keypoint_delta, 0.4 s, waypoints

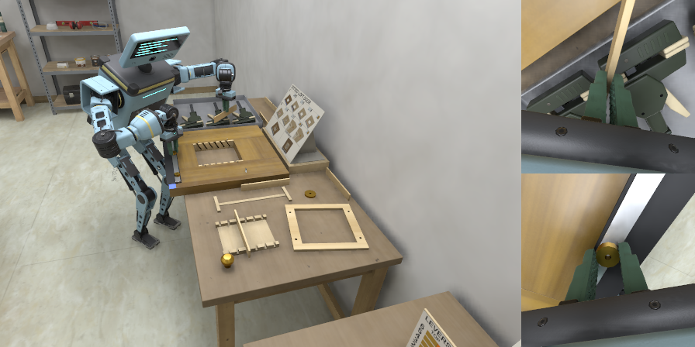R -406 836 1476, 0 100 0, -56 0 -83, 25. L -179 776 1891, 0 100 0, -88 0 48, 6. Base. Camera 1712, 2 54 84, 100 -4 0

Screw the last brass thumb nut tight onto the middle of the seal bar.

R502501499495500464505500537 L501500500504501497494501502
